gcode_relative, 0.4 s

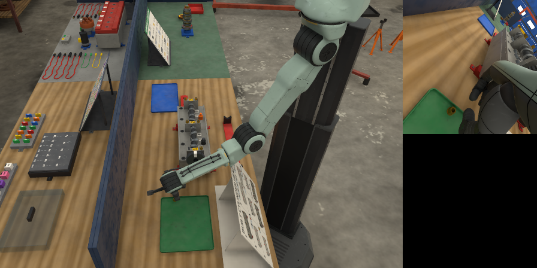R 428 -341 49, -12 13 -98, -78 -63 1, 8, tips 22 37 129, 23 76 130, 8 52 90, -13 48 80. Base. Camera 1145 248 1247, -62 -41 -67, -56 83 2

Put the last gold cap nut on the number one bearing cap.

G91 G1 X-0.7 Y3.0 Z-6.3 A-0.1 B-0.1 C-1.0 S8.1
